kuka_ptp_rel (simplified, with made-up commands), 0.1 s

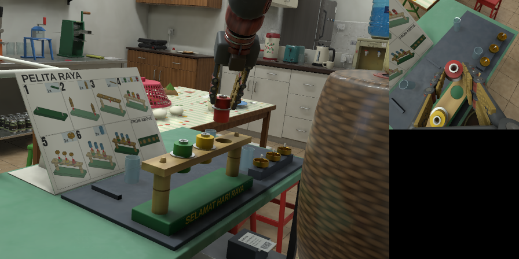R joints 1 -10 70 101 -109 25 -31, 502 -120 246, 42 -41 -81, -70 -71 -1, 37. Torso joints 422. Camera -76 680 410, 62 -75 -25, -75 -65 9

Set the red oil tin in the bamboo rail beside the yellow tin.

PTP_REL {A1 -1.46, A2 -0.86, A3 0.21, A4 1.41, A5 0.26, A6 0.52, A7 0.92}
GRIP(27.9)
SET_torso({t1 1.4})
